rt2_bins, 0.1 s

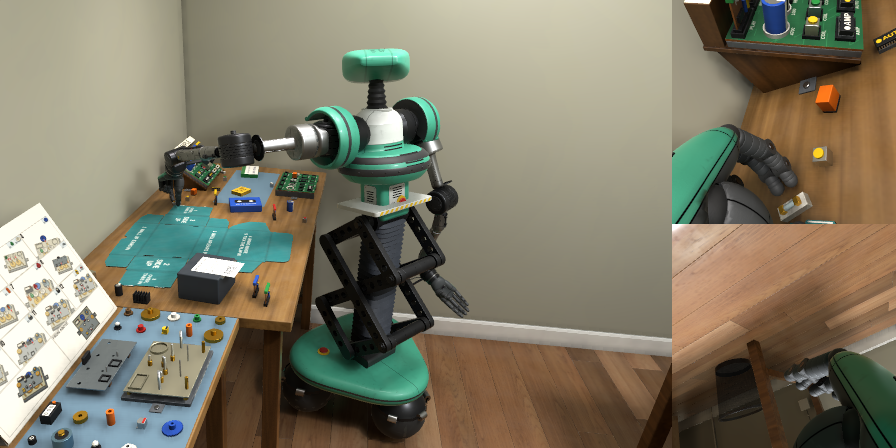R -200 -287 452, -95 32 -1, -20 -63 -75, 96, tips 15 -12 123, 21 106 124, 4 106 125, -13 107 122, -28 104 102. L 523 497 818, 0 1 -100, -97 22 1, 29, tips 15 -24 124, 24 -68 125, 7 -69 125, -10 -40 66, -21 -39 60. Base. Camera -1123 1292 1546, 66 -64 -41, -67 -74 7

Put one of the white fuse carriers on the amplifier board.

0 128 128 128 128 128 128 0 128 128 128 128 128 128 128 128 128 128 128 128 128 128 128 128 128 128 128 128 128 180 128 128 128 128 128 128 128 128 128 128 128 128 128 128 128 128 128 128
